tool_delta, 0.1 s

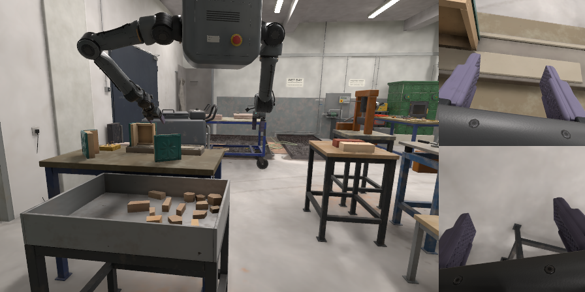R 269 194 1702, -4 100 2, -36 -3 93, 94. L -388 136 1549, 14 62 78, 98 1 -18, 72. Base. Camera 1141, 0 18 98, 100 -1 0

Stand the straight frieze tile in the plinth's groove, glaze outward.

R500500500 L488519490484500512500 B500500500
